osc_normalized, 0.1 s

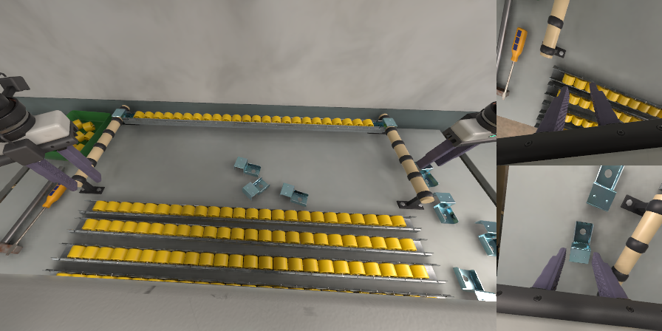R 520 -532 55, 8 2 -100, -21 98 1, 51. L 359 398 138, 1 0 -100, 49 -87 0, 40. Base. Head 3 54. Camera 142 4 526, 58 3 -81, 5 -100 0

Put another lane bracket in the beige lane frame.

[0.002, -0.001, -0.018, 0.000, 0.000, 0.000, 0.21, 0.000, 0.000, 0.000, 0.000, 0.000, 0.000, 0.38, 0.000, 0.000, 0.000, 0.000, 0.000]
